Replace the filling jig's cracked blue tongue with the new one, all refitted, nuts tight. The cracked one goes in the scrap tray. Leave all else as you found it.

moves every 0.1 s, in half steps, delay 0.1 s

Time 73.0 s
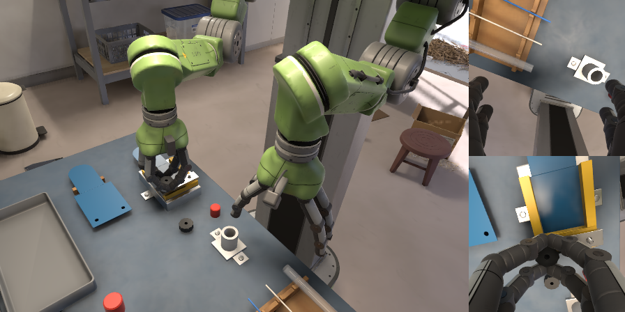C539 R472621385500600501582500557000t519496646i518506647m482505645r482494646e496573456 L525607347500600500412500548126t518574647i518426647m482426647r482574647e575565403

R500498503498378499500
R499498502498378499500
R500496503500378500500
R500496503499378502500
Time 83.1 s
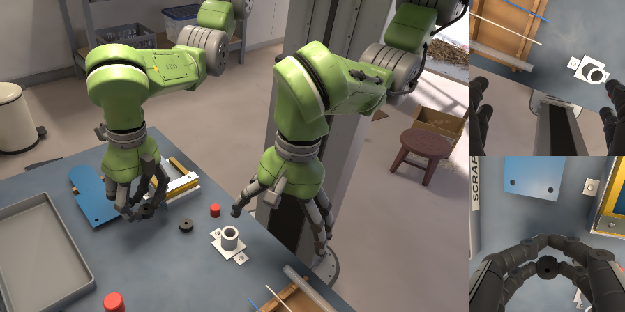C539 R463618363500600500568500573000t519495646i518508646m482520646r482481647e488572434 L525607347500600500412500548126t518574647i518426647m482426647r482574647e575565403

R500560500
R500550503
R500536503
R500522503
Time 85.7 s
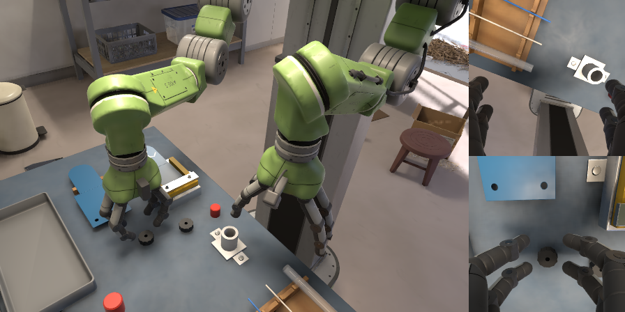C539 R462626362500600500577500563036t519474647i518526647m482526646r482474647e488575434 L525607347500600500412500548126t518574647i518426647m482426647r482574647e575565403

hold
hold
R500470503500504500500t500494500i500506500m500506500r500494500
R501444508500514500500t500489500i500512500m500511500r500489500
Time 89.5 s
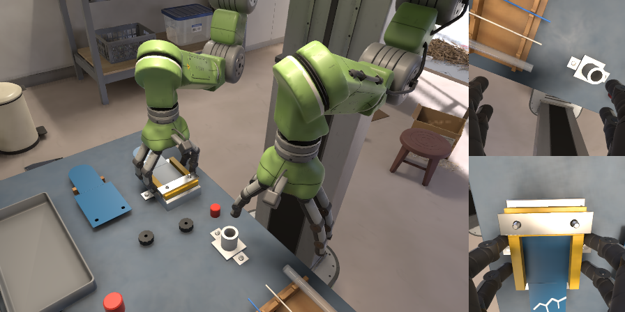C539 R471628397500600499423500437082t519450647i518548647m482547647r482451647e498590465 L525607347500600500412500548126t518574647i518426647m482426647r482574647e575565403

Rt500504500i500496500m500501500r500499500
Rt500501500m500495500r500503500
Rt500506500i500489500m500488500r500511500
Rt500511500i500482499m500481499r500518499
Rt500512499i500482498r500519498
hold
R502496501
R500490500r500518499
R500482500
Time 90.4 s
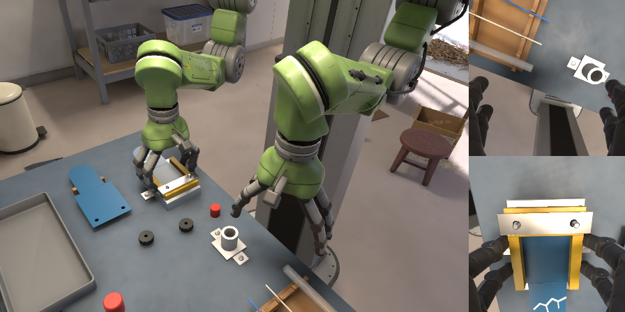C539 R471627397500600499423500437077t519453646i518546647m482545647r482453647e498590465 L525607347500600500412500548126t518574647i518426647m482426647r482574647e575565403

R502478501
R500472503
R500470503
R502472501
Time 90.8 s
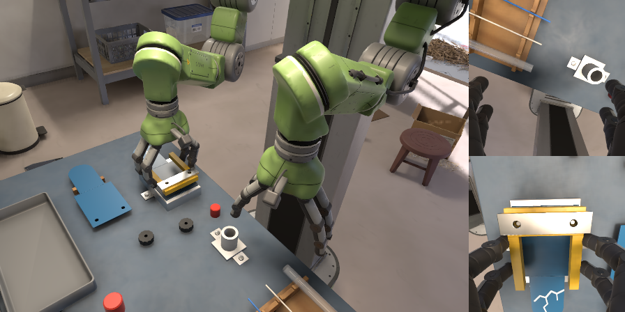C539 R471623397500600499423500436077t519453646i518545647m482545647r482453647e498588464 L525607347500600500412500548126t518574647i518426647m482426647r482574647e575565403

R502476501
R500484503
Rm500482498
Rm500482498
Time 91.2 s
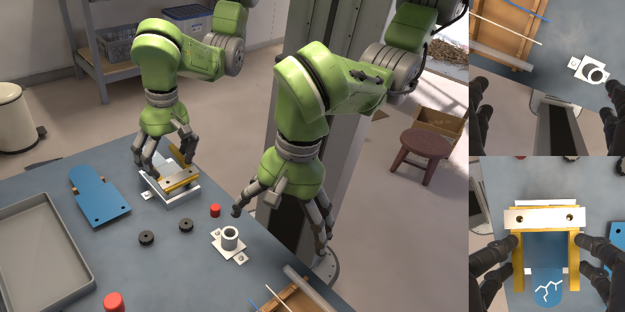C539 R471618397500600499423500437062t519461646i518539646m482545647r482452647e498584464 L525607347500600500412500548126t518574647i518426647m482426647r482574647e575565403

hold
Rt500490500i500507500
Rm500489499r500511499
Rt500489499
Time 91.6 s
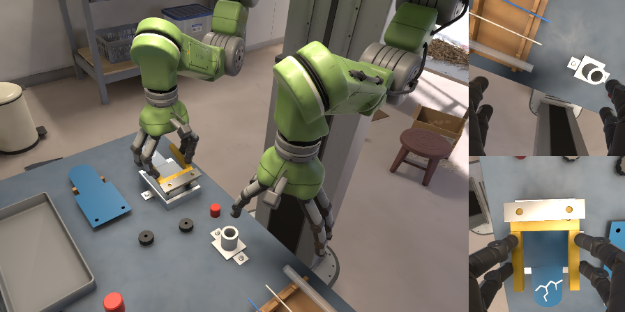C539 R471618397500600499423500437064t519459646i518539646m482545647r482452647e498584464 L525607347500600500412500548126t518574647i518426647m482426647r482574647e575565403

Rt500493500i500507500r500511500
Ri500507500
Ri500506500
Ri500505500m500492500r500509500
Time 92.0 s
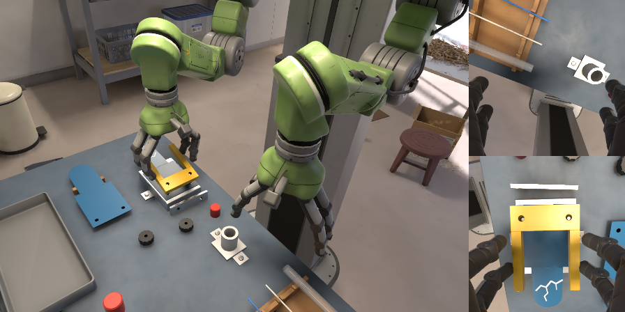C539 R471618397500600499423500437085t519447646i518549646m482546647r482452647e498584464 L525607347500600500412500548126t518574647i518426647m482426647r482574647e575565403

hold
hold
hold
R500500503503500502500
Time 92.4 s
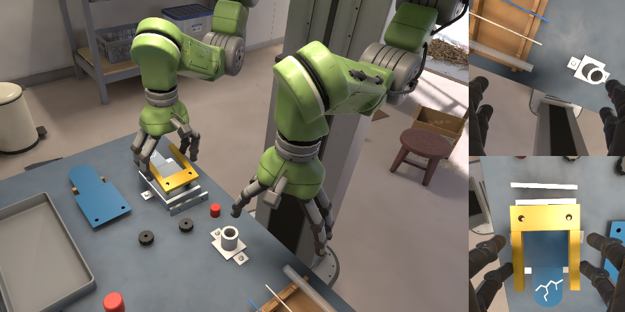C539 R471618397500600499423500437090t519447646i518553646m482546647r482452647e498584464 L525607347500600500412500548126t518574647i518426647m482426647r482574647e575565403

R500500503506500505500
hold
hold
hold
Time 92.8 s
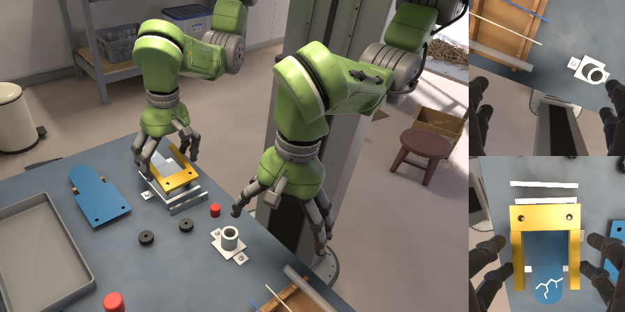C539 R471618397498600502423500437090t519447646i518553646m482546647r482452647e498583463 L525607347500600500412500548126t518574647i518426647m482426647r482574647e575565403

R500500503503500502500
R500502503507500507500
R502502501509500509500
R502502501509500509500
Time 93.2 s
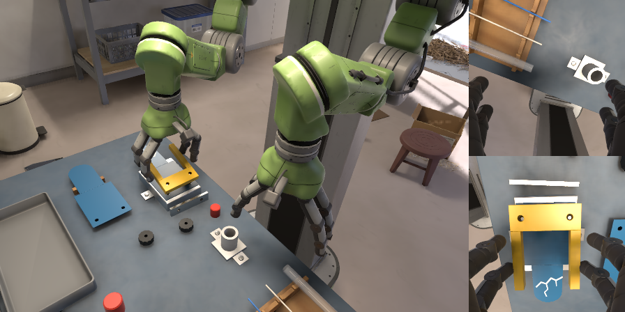C539 R471619397495600505423500437090t519447646i518553646m482546647r482452647e498582462 L525607347500600500412500548126t518574647i518426647m482426647r482574647e575565403

R502500501510500507500
R500500503510500507500
R499502502509500509500
R500502500509500509500
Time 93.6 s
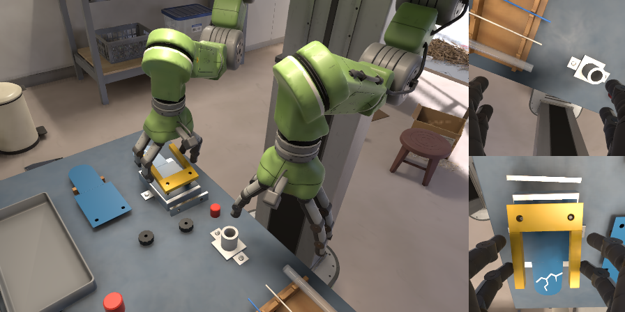C539 R471619397490599512423500437090t519447646i518553646m482546647r482452647e497579461 L525607347500600500412500548126t518574647i518426647m482426647r482574647e575565403

R502500501510500507500
R500500503510500507500
R502502501509500509500
R502502501509500509500
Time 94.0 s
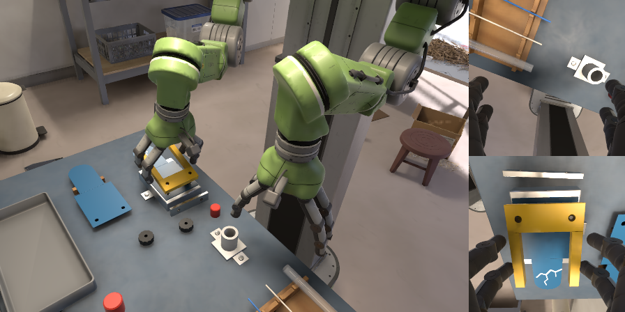C539 R471620397485597519423500437090t519447646i518553646m482546647r482452647e497577458 L525607347500600500412500548126t518574647i518426647m482426647r482574647e575565403

R502502501508500506500
R500500503508500506500
R500500503
hold
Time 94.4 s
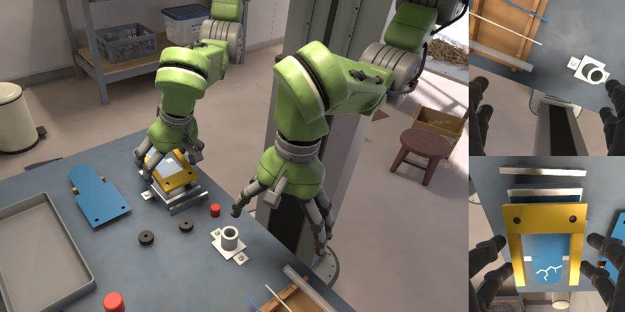C539 R471620397480595525423500437090t519447646i518553646m482546647r482452647e497574456 L525607347500600500412500548126t518574647i518426647m482426647r482574647e575565403

hold
hold
R500500503t500509501i500494501m500501500r500499500
Ri500494501
R499502504494500495500i500495500
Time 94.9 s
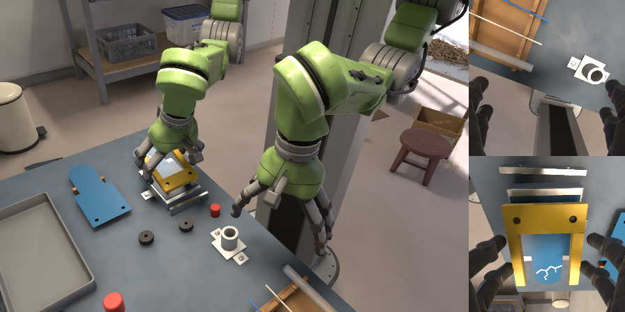C539 R471620397480595525423500437087t519449646i518552647m482547647r482452647e497574456 L525607347500600500412500548126t518574647i518426647m482426647r482574647e575565403

R496504505487500491500t500498500i500496500m500500499e501512523
R495504506481500486500t499500500i500498500m500496500r500503500
R497502508479500485500t500506500i500491500m500489500r500511500
R498500506482500484500t500512499i500485499m500483499r500518499
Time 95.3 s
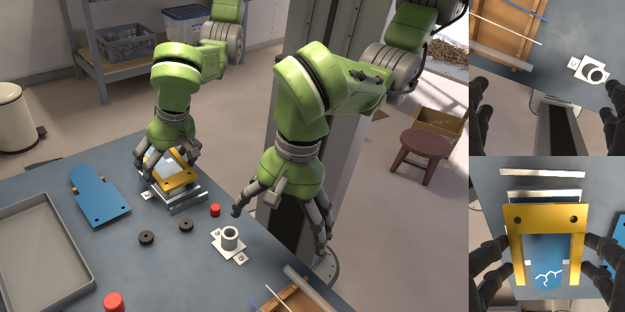C539 R470621397486598517423500437081t519451647i518548647m482548646r482451647e497576460 L525607347500600500412500548126t518574647i518426647m482426647r482574647e575565403

R499498504485500487500t500513499i500484499m500483499r500518499
R498492503490500493500m500483499
R500488503495500496500t500511499
R502486501
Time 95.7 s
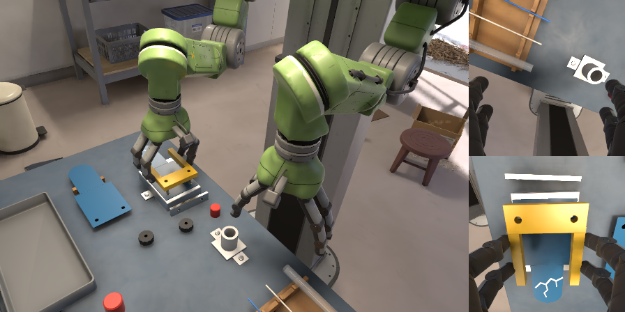C539 R470621398495600506423500437077t519454647i518547647m482547647r482454647e498580464 L525607348500600500412500548126t518574647i518426647m482426647r482574647e575565403

R502486501
R500490500
hold
R502498501
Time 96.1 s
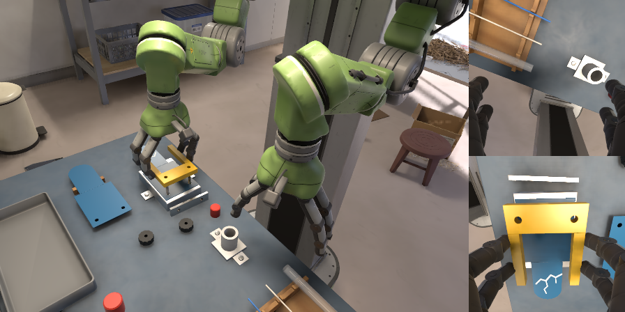C539 R470618398496600505423500437077t519454647i518547647m482547647r482454647e498578464 L525607348500600500412500548126t518574647i518426647m482426647r482574647e575565403

hold
R501498498
R504498481500496500500
R507498456500492500500
R510500431500488500500
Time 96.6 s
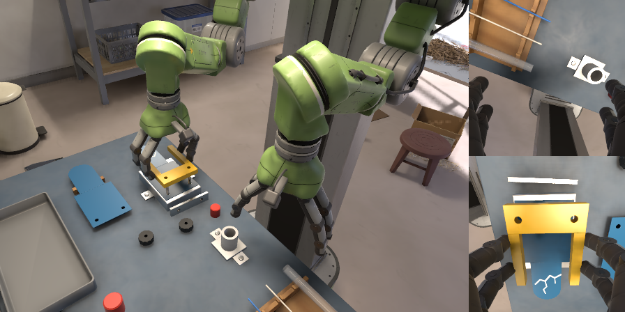C539 R471618396495600505423500436077t519454647i518547647m482547647r482454647e498578462 L525607348500600500412500548126t518574647i518426647m482426647r482574647e575565403

R511500412498484499500
R514498402498482499500
R515496400498484499500
R515496400498484499500
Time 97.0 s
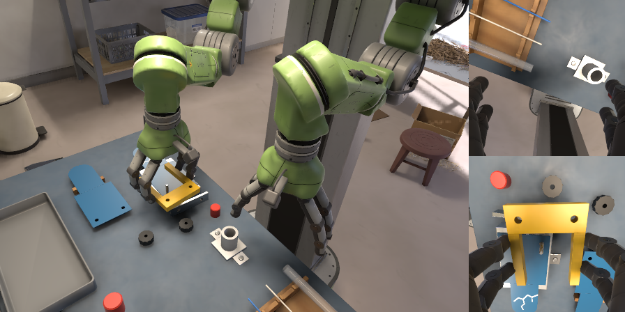C539 R473618379495600505430501428077t519454647i518547647m482547647r482454647e494578447 L525607347500600500412500548126t518574647i518426647m482426647r482574647e575565403

R515498400498482499500
R515498400497482500500e495474415
R514498402497482500500
R514504404496482499500
